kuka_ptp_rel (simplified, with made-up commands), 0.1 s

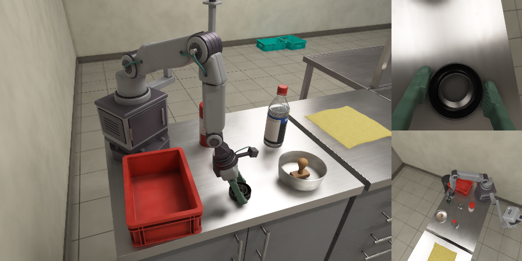R joints 3 64 113 139 22 4, 440 28 839, 34 23 -91, 55 -83 0, 69. Camera 729 -548 1488, -53 64 -56, 78 63 -1

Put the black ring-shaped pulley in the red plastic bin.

PTP_REL {A1 0.01, A2 -1.39, A3 0.74, A4 -1.08, A5 -0.48, A6 1.15}
GRIP(64.4)
